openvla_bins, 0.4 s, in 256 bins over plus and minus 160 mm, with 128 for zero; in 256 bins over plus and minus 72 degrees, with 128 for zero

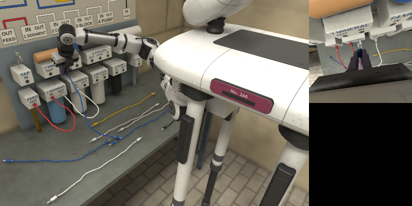R -438 -152 1116, -35 59 73, 67 -39 63, 13. Base. Camera 855, 3 -83 -55

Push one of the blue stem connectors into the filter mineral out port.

119 131 127 128 128 128 1 128 128 128
